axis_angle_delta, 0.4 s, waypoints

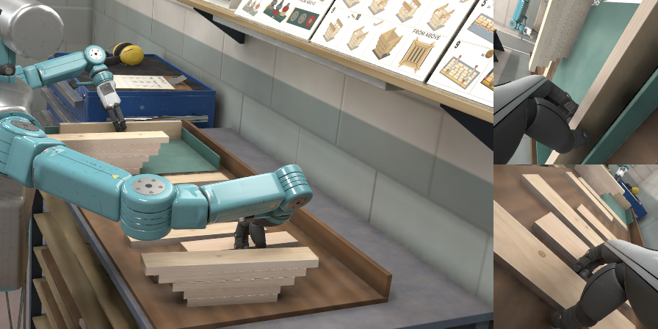R 545 -380 30, 0 0 -100, 0 100 0, 68, tips 15 5 125, 21 88 125, 4 88 125. L 513 509 62, 38 -1 -93, 1 100 -1, 12, tips 15 -30 124, 21 -57 125, 4 -57 125. Base. Camera -123 -1660 696, 43 85 -31, 90 -42 10

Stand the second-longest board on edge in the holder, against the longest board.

right position: 0.0 0.0 -0.1; gripper: 6.0; thumb: 0.0 0.4 0.0; index: 0.0 -0.5 0.0; middle: 0.0 -0.5 0.0
left position: 0.2 0.2 0.1; rotation: 0.45 -0.78 0.44 0.1; gripper: 0.0; thumb: 0.0 -0.5 -0.1; index: 0.0 0.3 -0.1; middle: 0.0 0.3 -0.1
base: 0.0 0.0 0.0
